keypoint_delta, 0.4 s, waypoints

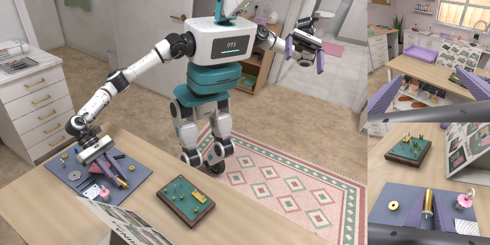R -193 726 550, 65 62 -44, -57 0 -82, 22. L 493 370 865, -26 30 -92, -94 -29 17, 128. Base. Camera 1562, 3 62 78, 100 -6 0

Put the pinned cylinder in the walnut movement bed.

R500498500496500493506500508 B500500500
